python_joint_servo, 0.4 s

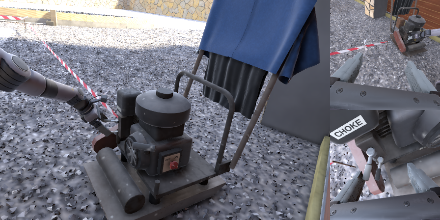R joints 37 21 -57 44 7 -37 -97, 592 -319 269, 60 -21 -77, -52 -84 -17, 94. L joints -9 51 35 94 111 -81 116, 414 448 629, 59 -70 -39, -77 -63 -3, 94. Torso joints 19. Camera -36 -1042 797, 76 50 -41, 59 -80 11
right.servo_j([0.644, 0.365, -0.994, 0.770, 0.121, -0.639, -1.694])
right.gripper.move(0.094)
left.servo_j([-0.156, 0.886, 0.617, 1.641, 1.930, -1.409, 2.020])
left.gripper.move(0.094)
torso.move(0.019)

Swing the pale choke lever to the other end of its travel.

right.servo_j([0.601, 0.440, -0.988, 0.857, 0.130, -0.648, -1.690])
